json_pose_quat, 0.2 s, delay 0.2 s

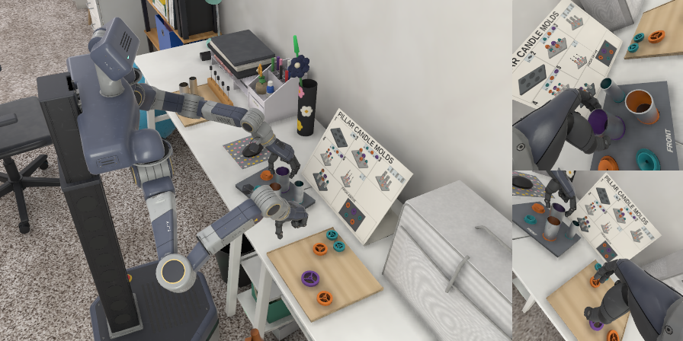R 444 -346 162, 0 1 -100, 91 42 1, 57, tips 15 10 125, 23 82 125, 7 82 125, -10 40 66, -21 39 59. L 562 -22 93, 0 1 -100, -84 55 1, 55, tips 15 -11 124, 23 -80 125, 6 -81 125, -10 -43 56, -22 -42 51. Base. Camera -19 -1336 1323, 26 72 -65, 94 -35 -1
{"right": {"position": [0.444, -0.346, 0.162], "rotation": [0.000, 0.537, 0.844, 0.003], "gripper": 0.057, "thumb": [0.015, 0.010, 0.125], "index": [0.023, 0.082, 0.125], "middle": [0.007, 0.082, 0.125], "ring": [-0.010, 0.040, 0.066], "little": [-0.021, 0.039, 0.059]}, "left": {"position": [0.562, -0.022, 0.093], "rotation": [0.001, -0.476, 0.880, 0.004], "gripper": 0.055, "thumb": [0.015, -0.011, 0.124], "index": [0.023, -0.080, 0.125], "middle": [0.006, -0.081, 0.125], "ring": [-0.010, -0.043, 0.056], "little": [-0.022, -0.042, 0.051]}, "base": [0.000, 0.000, 0.000]}

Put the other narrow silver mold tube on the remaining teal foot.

{"left": {"position": [0.560, -0.010, 0.140], "rotation": [0.002, -0.512, 0.859, 0.000], "gripper": 0.063, "thumb": [0.015, -0.007, 0.124], "index": [0.023, -0.086, 0.125], "middle": [0.006, -0.085, 0.125], "ring": [-0.010, -0.040, 0.064], "little": [-0.021, -0.039, 0.055]}}
